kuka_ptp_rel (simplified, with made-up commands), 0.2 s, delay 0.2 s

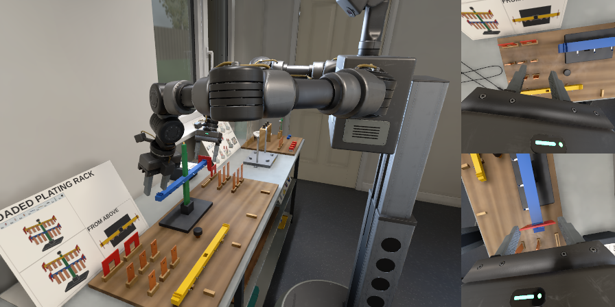R joints 94 5 -123 66 -39 23 76, 632 -16 206, 4 37 -93, 100 -8 1, 76. L joints 96 50 -105 88 -65 -3 103, 619 400 268, 29 -6 -95, -41 -91 -7, 46. Torso joints 851. Base. Camera 195 1021 654, 28 -89 -36, -95 -30 1

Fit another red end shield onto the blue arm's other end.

R: PTP_REL {A1 1.65, A2 2.37, A3 -0.62, A4 4.71, A5 0.52, A6 -3.98, A7 8.10}
L: PTP_REL {A1 -4.86, A2 -2.08, A3 -0.01, A4 -6.62, A5 5.58, A6 -0.56, A7 0.79}
L: GRIP(79.9)
SET_torso({t1 -1.6})
